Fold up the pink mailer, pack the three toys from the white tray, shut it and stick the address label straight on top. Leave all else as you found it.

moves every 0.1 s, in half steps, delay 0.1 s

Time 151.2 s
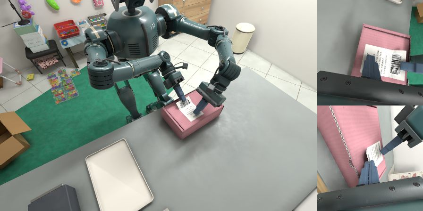C552 R525642367546555430530416454000e446592357 L536642350452582468445500583000e570606441

L502512500
L502514500
L502514500502500500500
hold
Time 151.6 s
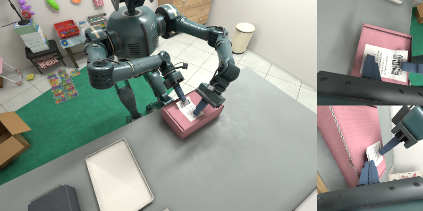C552 R525642367546555430530416454000e446592357 L536643350452582468445501583000e571607441

hold
R500496498500500498514
R498492500
R494488508500500500500
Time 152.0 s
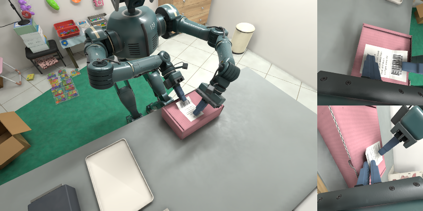C552 R525641367546554430530416454010e446592357 L536643350452581468445500584000e571607441

R487488518
R487490520
R489490518
R489490518
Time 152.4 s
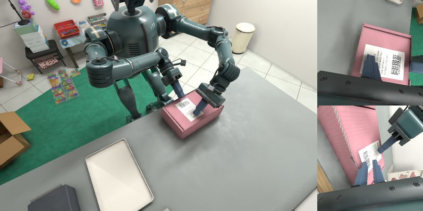C552 R523639371546554430530416455014e446591357 L536643350452581468445500584000e571607441

R489490516
R494494510
hold
R500502500
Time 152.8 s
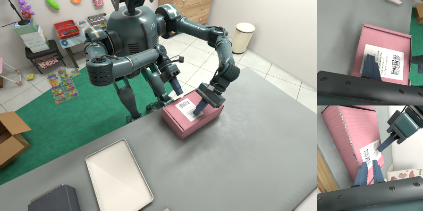C552 R521637374546554430530416455014e446589357 L536643350452581468445500584000e571607441

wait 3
R502502498
hold
R502502498
hold
hold
R498484502500500500540 L502500502
R492470500500500500540 L498488506
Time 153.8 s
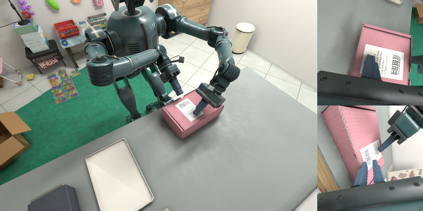C552 R521637374546555430530416454016e447589357 L536643350452581468445500584000e571607441

R473466471500500500540 L481484529
R454472438 L468490549
R449478426 L474504539
R453484432e408494486 L489510516
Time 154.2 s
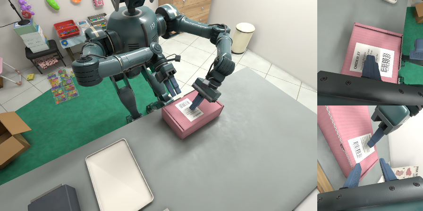C552 R514631366546555430530416454052e437587355 L532641356453582468445500583000e574606445

R457484436 L498514504
R456482438 L500512502
R456484438 L500512500
R455482436 L500512500
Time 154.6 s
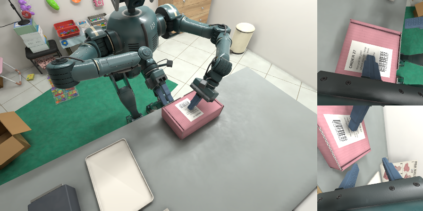C552 R505627352546555430530416455060e417587353 L531643357452582468445500583000e575606447

R451482428 L500514500
R451480426 L498512500
R468488451 L498498502
R489496482 L496486506
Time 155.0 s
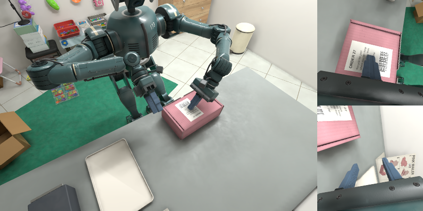C552 R495623338546554430530416454060e399590355 L531643357452582468445501583000e576607447

L479484529
L466492553
L472506543
R500500500 L489514518
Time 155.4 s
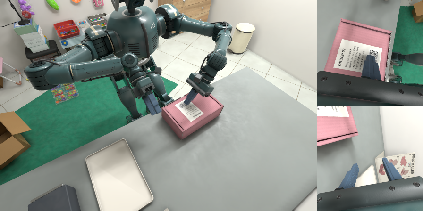C552 R494623337546554430530416455060e396591355 L527641365453582468445501583000e578605451

L498520502
L498518500
L498512502
hold
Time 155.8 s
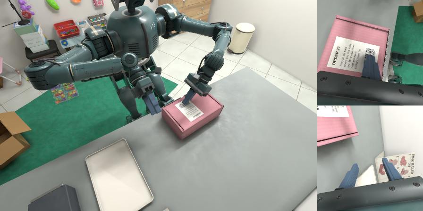C552 R494622337546554430530416455060e396591355 L526644365452582467445501583000e579607453

hold
L502478504502502500540
L506446506
L519424515500500500500
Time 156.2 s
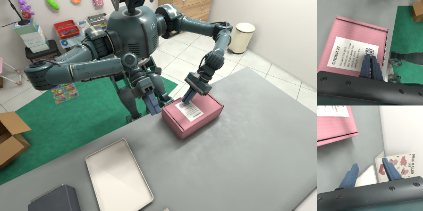C552 R494623337546554430530416455060e396591355 L526643366452582468445500584004e579606453

L535432531e513464529
L544440540
L546444542
L546444542
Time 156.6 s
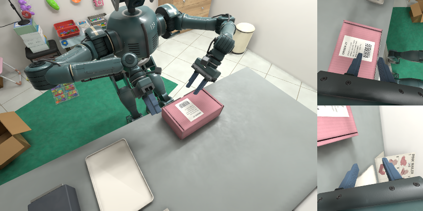C552 R494623337546554430530416455060e396590355 L533627373452582468445500583040e582599458

L544448540
L527468525
L510490508
hold
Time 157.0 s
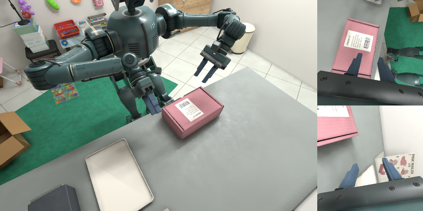C552 R494623337546554430530416455060e396591355 L541618379452582468445500584040e584596466

hold
hold
hold
hold
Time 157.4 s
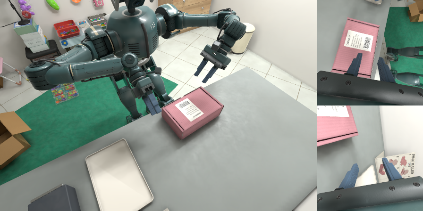C552 R494623337546554430530416455060e396591355 L541618379452582468445500584040e584596466

hold
hold
hold
hold
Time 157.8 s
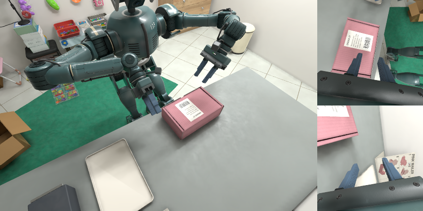C552 R494623337546554430530416455060e396591355 L541618379452582468445500584040e584596466

done
